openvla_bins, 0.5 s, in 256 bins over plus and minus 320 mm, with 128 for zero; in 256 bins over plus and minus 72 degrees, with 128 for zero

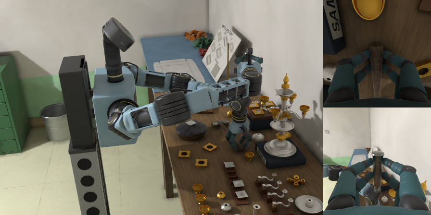R 327 -172 1481, 14 -42 89, 99 -1 -16, 14, tips 18 -14 131, 19 17 130, -19 16 130, -19 -15 130. L 342 169 1744, 5 87 50, -97 15 -17, 19, tips 19 16 130, 19 -19 131, -19 -18 131, -19 16 131. Base. Camera 967, -6 -89 -45

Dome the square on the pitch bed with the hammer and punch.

128 128 128 128 128 128 0 128 128 128 128 128 128 128 128 128 128 128 128 124 95 126 128 128 128 9 128 128 128 128 128 128 128 128 128 128 128 128 128 128 128
